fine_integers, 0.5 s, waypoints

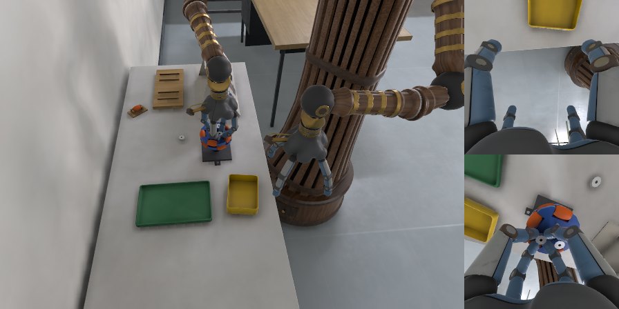R 642 -90 124, 0 0 -100, -91 -42 0, 21, tips 0 -21 178, 20 0 178, 0 19 177, -21 -1 177. L 642 265 197, 0 0 -100, 0 -100 0, 195, tips 0 110 179, 110 0 179, 0 -110 179, -110 0 179. Base. Camera 1257 545 991, -49 -45 -75, -69 72 2
64244,-8952,12416,26480,-16852,60,2113,0,-2144,17757,1998,-19,17765,-50,1929,17667,-2058,-66,17750,64231,26526,19730,31411,7,-34,19540,0,10975,17883,10979,0,17881,-1,-10977,17882,-10985,1,17878,0,0,0

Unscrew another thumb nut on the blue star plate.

64329,-8789,12555,26468,-16885,65,1982,0,-2074,17715,1970,-48,17744,-10,1840,17702,-1906,38,17761,64234,26550,19727,31409,8,-32,19540,0,10975,17883,10979,0,17880,-1,-10977,17882,-10985,1,17878,23,17,6
